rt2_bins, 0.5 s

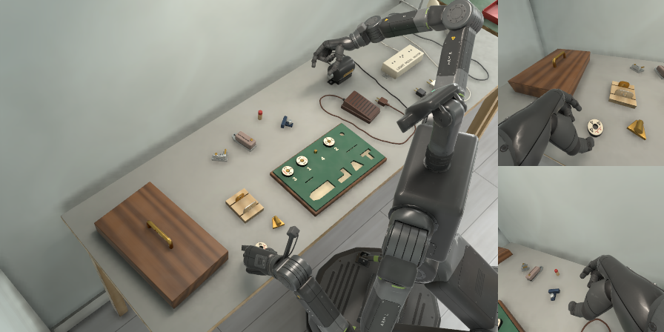R 482 -421 183, 14 69 -71, 98 -20 0, 33, tips 15 13 124, 14 80 125, 6 44 74, -10 40 66, -21 39 60. L 417 276 54, 14 -56 -82, -97 -24 0, 38, tips 15 -10 124, 15 -83 125, 7 -44 74, -10 -40 66, -21 -39 60. Base. Camera 191 958 1406, 23 -56 -80, -91 -41 3

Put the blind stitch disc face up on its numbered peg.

0 128 128 128 128 128 128 166 128 128 128 128 128 128 128 128 128 128 128 128 128 128 128 130 115 117 129 130 128 154 128 128 128 128 128 128 128 128 128 128 128 128 128 128 128 128 128 128
